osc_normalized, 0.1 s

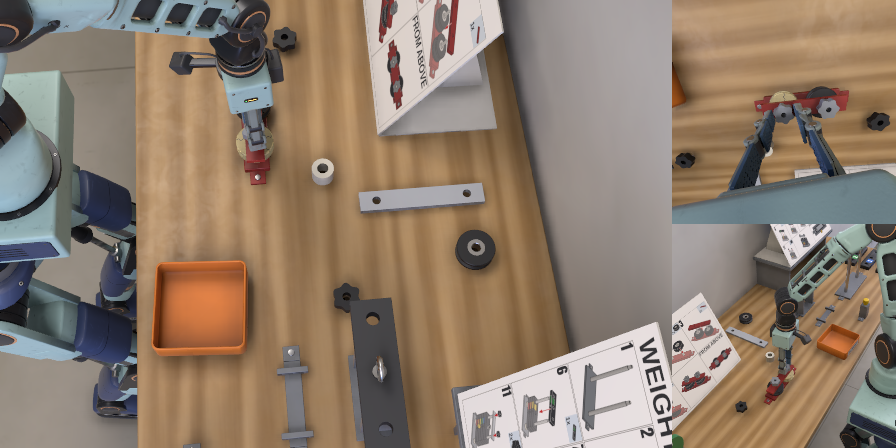R 376 68 74, 1 0 -100, -15 99 0, 36. Base. Camera 426 -569 1183, 5 39 -92, 100 -10 1

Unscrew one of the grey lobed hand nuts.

[-0.002, -0.002, 0.002, 0.001, -0.001, -0.130, 0.38, 0.000, 0.000, 0.000]
